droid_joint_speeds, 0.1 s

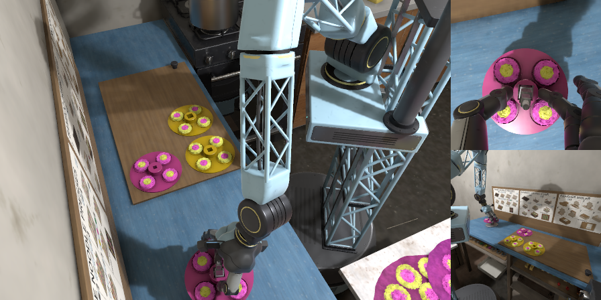R joints -50 46 23 115 102 -32 30, 364 576 93, 32 10 -94, 29 -96 -1, 43, tips 0 -35 176, 30 95 176, 0 32 178, -30 95 176. Torso joints 586. Base. Camera 294 915 947, 11 -66 -75, -99 -15 -1

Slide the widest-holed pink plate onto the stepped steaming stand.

[-0.06, 0.03, -0.04, -0.03, -0.01, -0.05, 0.16, 0.81, 0.000, 0.000, 0.000, 0.000, 0.000, 0.000, 0.000, 0.000, 0.000, 0.000, 0.000, 0.000, 0.000, 0.000, 0.000, 0.00]
